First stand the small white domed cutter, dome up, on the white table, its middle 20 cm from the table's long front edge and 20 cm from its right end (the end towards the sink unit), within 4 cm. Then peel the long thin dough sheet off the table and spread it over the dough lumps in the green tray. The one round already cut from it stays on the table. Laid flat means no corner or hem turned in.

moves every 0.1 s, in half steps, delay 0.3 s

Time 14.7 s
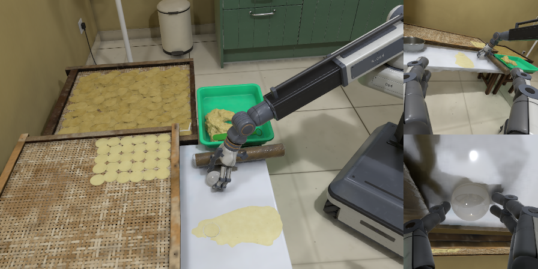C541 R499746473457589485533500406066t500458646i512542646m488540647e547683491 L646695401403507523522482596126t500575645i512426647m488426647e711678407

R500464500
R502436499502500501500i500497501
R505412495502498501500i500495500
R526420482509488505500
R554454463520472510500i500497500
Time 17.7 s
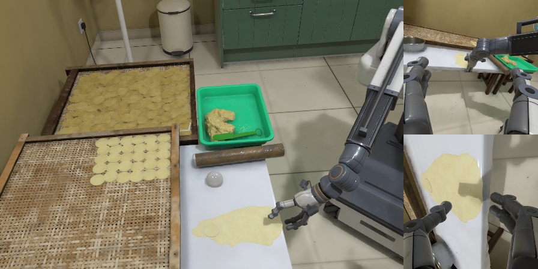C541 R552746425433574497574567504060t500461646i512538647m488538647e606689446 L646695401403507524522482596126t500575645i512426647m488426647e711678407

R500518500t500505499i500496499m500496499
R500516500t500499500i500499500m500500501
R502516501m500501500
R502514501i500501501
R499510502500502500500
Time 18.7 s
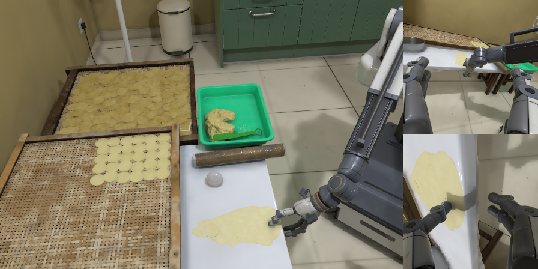C541 R553754424432574497573568503058t500460646i512535647m488535647e606697445 L646695401403507523522482596126t500575645i512426647m488426647e711678407

Rt500507500
R499502502t500508500
R501498502t500508500
R508498502t500508500
R512500503t500508499
R516502502
R518502503t500507499
R518502503
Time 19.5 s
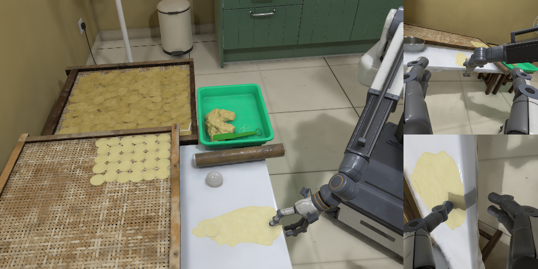C541 R553754424433574497574568503055t500463646i512535647m488535647e607697445 L646695401403507524522482596126t500575645i512426647m488426647e711678407

R518502503
R518502503
R516502502
R510498501t500507499
R504494501
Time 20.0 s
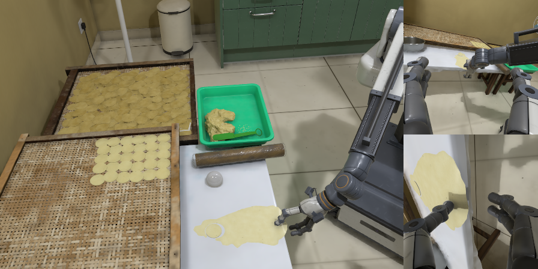C541 R558754425433574497574568503054t500464646i512535647m488535647e610696445 L646695401403507524522482596126t500575645i512426647m488426647e711678407

R500494500
Rt500504499
Rt500502499
Rt500500499
hold
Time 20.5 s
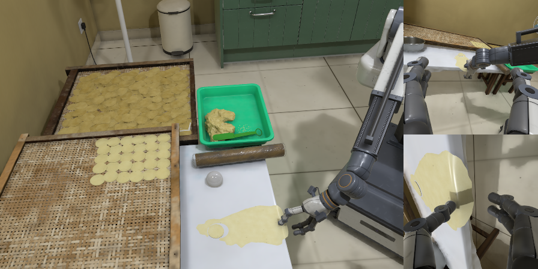C541 R559753425433574497574567503050t500468645i512535647m488535647e612696445 L646695401403507524522482596126t500575645i512426647m488426647e711678407

Rt500505500i500495500m500496500
R498496501t500504501m500495500
R496494501i500495500m500495500
R496494501t500504501i500494500m500495500
R496494501t500505500i500494500m500495500
R494492500t500505500i500494500m500495500
R494492500t500506500i500494500m500495500
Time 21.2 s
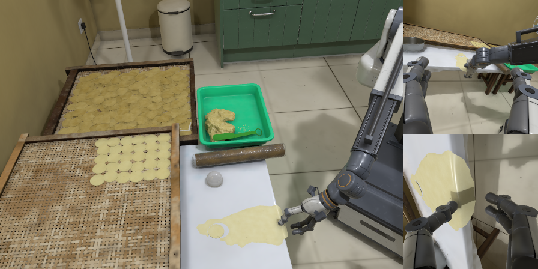C541 R559753425433574497574567503043t500471645i512531647m488531647e611695445 L646695401403507524522482596126t500575645i512426647m488426647e711678407

R496492501t500505500i500494500m500495500
R496492501t500505500i500494500m500495500
R496494501t500506500i500494500m500495500
R494494498t500505500i500494500m500495500
R496492499t500505500i500494500m500495500
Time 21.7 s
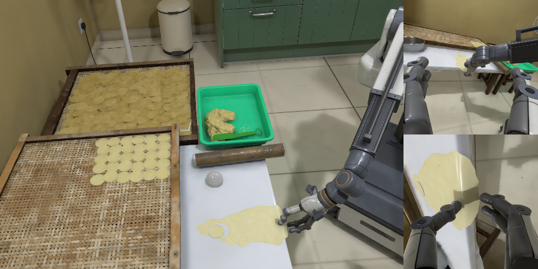C541 R557751425433574497574567503028t500478646i512522647m488524647e610694445 L646695401403507524522482596126t500575645i512426647m488426647e711678407

R496492501t500506500i500494500m500495500
R496494501t500506500i500494500m500495500
R496494499t500506500i500494500m500495500
R496494499t500506500i500494500m500495500
R496494501t500506499i500494499m500495500
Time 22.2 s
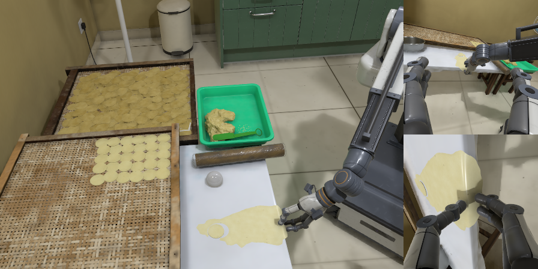C541 R556750425433574497574567503012t500486646i512513647m488517647e609693445 L646695401403507524522482596126t500575645i512426647m488426647e711678407

Rt500506499i500494499m500495500
Rt500506500i500494500m500495500
Rt500506500m500495500
Rt500501499i500497499m500495500
Rm500494499
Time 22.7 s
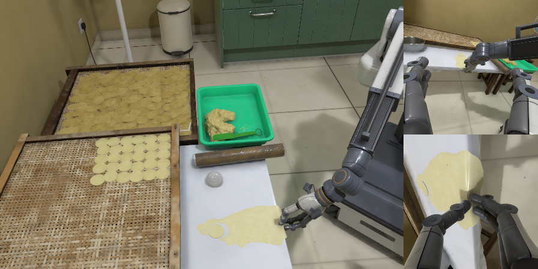C541 R555749425433574497574567503000t500492646i512507647m488510647e608692445 L646695401403507524522482596126t500575645i512426647m488426647e711678407

Rm500494499
Rt500504498i500496498m500498499
Rt500508497i500493497m500496498
Rt500509497
Rt500500499i500502499m500503499
R500498500t500483500i500518500m500518500
Rt500472500i500528500m500526500
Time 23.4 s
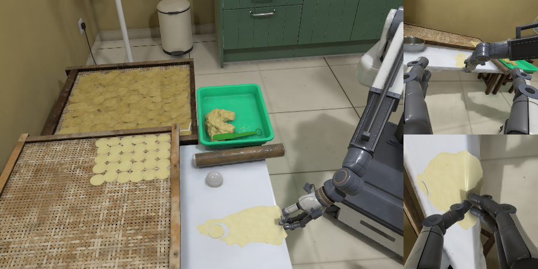C541 R555749425433574497574567503000t500493646i512506647m488506647e608692445 L646695401403507523522482596126t500575645i512426647m488426647e711678407

R504498501t500474500i500526500m500525500
R506500502499500502500
R506502502499500504500
R504502499498500506500m500503500
R504500499
R504500501500500506500
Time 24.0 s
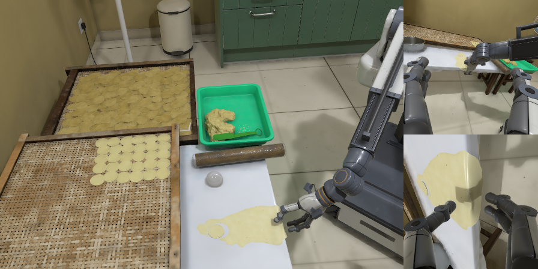C541 R556749425433574497574567503049t500466646i512532647m488532647e609692445 L646695401403507524522482596126t500575645i512426647m488426647e711678407

R504502501499498510500
R504504501499500512500
R504506501499500512500
R502506501500500515500
R500506500500500515500
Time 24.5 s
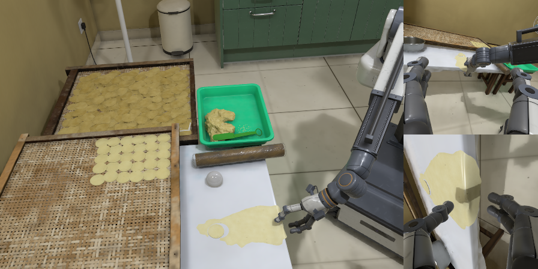C541 R557750425428570496570572503054t500464646i512535647m488534647e612695446 L646695401403507524522482596126t500575645i512426647m488426647e711678407

R499508502500500516500
R498508501499500518500
R496508501499500518500
R494508498499500518500
R496506499500500516500
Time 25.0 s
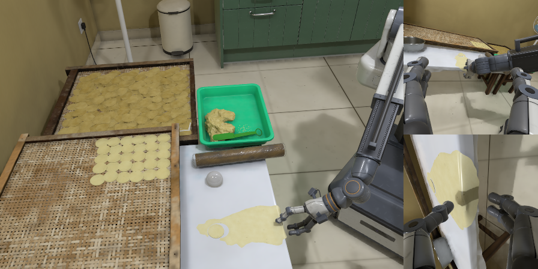C541 R557752425420560496560580503054t500464646i512535647m488534647e616702446 L646695401403507524522482596126t500575645i512426647m488426647e711678407

R496504501498500514500
R496502501499500510500
R498500501500500508500
R498498501499500504500
R500498500
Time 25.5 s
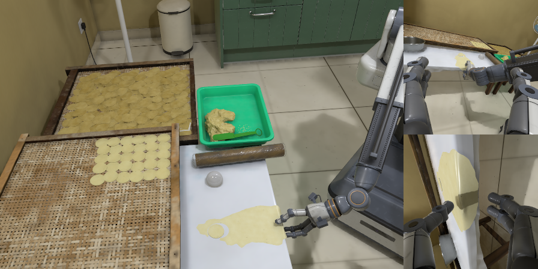C541 R555754424412547496547588502054t500464646i512535647m488534647e619711445 L646695401403507524522482596126t500575645i512426647m488426647e711678407

hold
hold
R498496516
R495494532
R495492540
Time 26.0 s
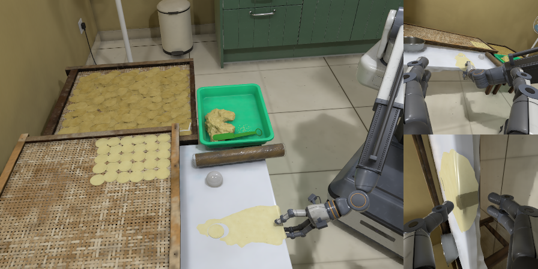C541 R555754424410544495544590502054t500464646i512535647m488534647e619713445 L646695401403507524522482596126t500575645i512426647m488426647e711678407

R495492540
R496492538
R495492534
R495490528
R494488523
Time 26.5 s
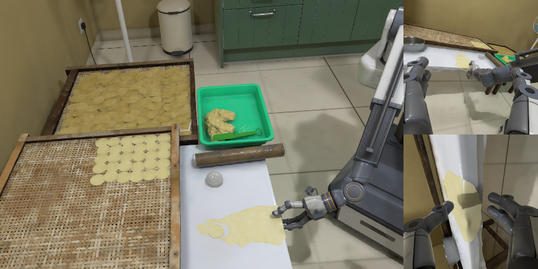C541 R554753433410544495544590502054t500464646i512535647m488534647e619711452 L646695401403507524522482596126t500575645i512426647m488426647e711678407

R493486519
R494484513
R498484506
R499484502
R501484498
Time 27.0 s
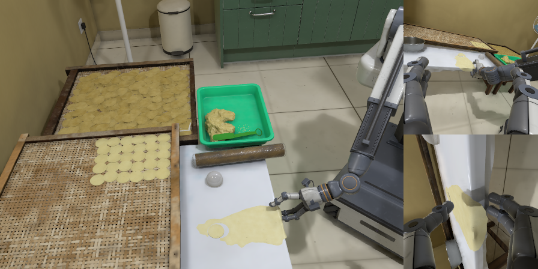C541 R552751439410544495544590502054t500464646i512535647m488534647e618709459 L646695401403507524522482596126t500575645i512426647m488426647e711678407

R501484498
R501486496
R501486496
R501490498
hold
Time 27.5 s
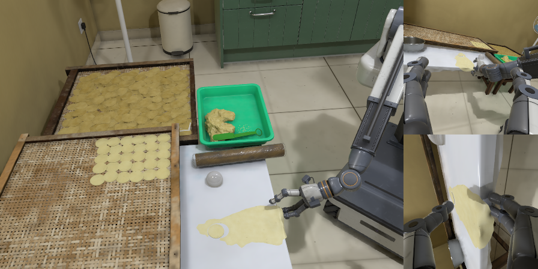C541 R552747439410544495544590502055t500464646i512536647m488536647e618705459 L646695401403507524522482596126t500575645i512426647m488426647e711678407

hold
R504496501
R508496500
R512496501
R512496501
R510494501
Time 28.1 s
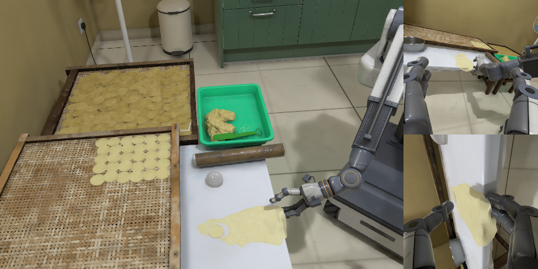C541 R552746439410544495544590502055t500464646i512536647m488535647e618704459 L646695401403507524522482596126t500575645i512426647m488426647e711678407

R508496500
R504506499
R501516496
R499522487
R498524479
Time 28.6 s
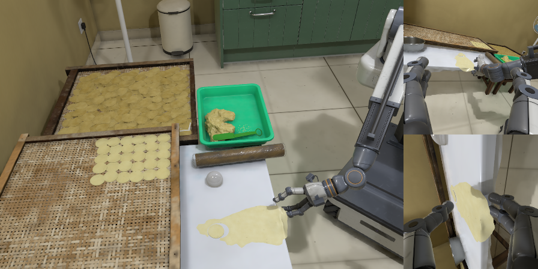C541 R555745439410544495544590502055t500464646i512535647m488535647e621703459 L646695401403507524522482596126t500575645i512426647m488426647e711678407

R496520470
R493514465
R492506461
R494502461
R494498467
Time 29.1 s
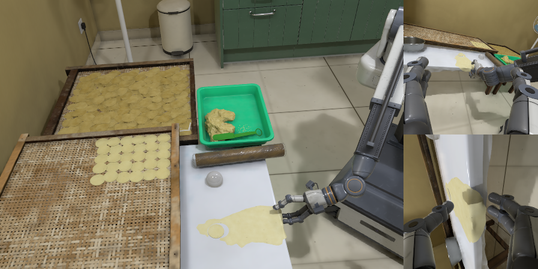C541 R555751435410544496544590502055t500464646i512535647m488535647e620709455 L646695401403507523522482596126t500575645i512426647m488426647e711678407

R496494478
R499494489
hold
R500498500
hold
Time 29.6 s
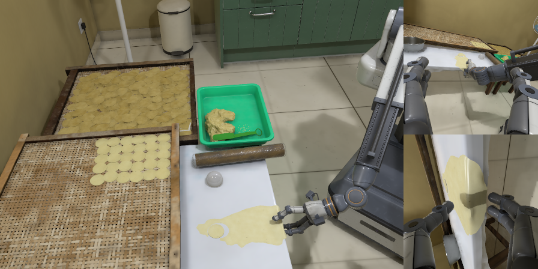C541 R553752425410544496544590502055t500464646i512535647m488535647e618710446 L646695401403507524522482596126t500575645i512426647m488426647e711678407

hold
R496498501
R492496500
R492492498
R496490499
R500490500i500498500
R504490501
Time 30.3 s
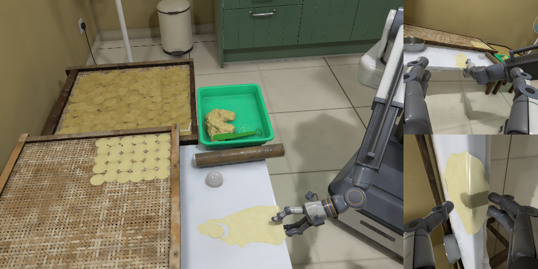C541 R552752425410544495544590502055t500464646i512536647m488535647e617710446 L646695401403507524522482596126t500575645i512426647m488426647e711678407

R506490500i500497500m500497500
R510490501
R510490501i500499500m500499500
R510488501
R510486501
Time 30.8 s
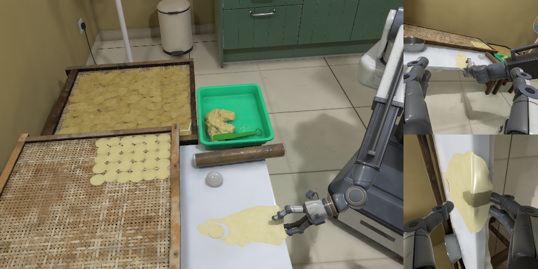C541 R553750425410544495544590502055t500464646i512536647m488536647e618709446 L646695401403507524522482596126t500575645i512426647m488426647e711678407

R508486502
R506484502
R502484501
R500484500
R496486501
